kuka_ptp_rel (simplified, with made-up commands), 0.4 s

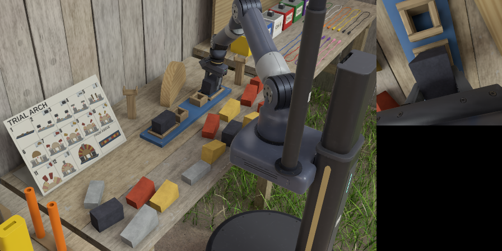R joints 35 68 62 10 47 48, 547 -308 62, 11 7 -99, 99 1 11, 50. Torso joints 528. Base. Camera -467 1276 1197, 47 -65 -59, -81 -59 1

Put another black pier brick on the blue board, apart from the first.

PTP_REL {A1 -0.95, A2 1.41, A3 -1.72, A4 -4.55, A5 1.20, A6 4.00}
GRIP(40.9)
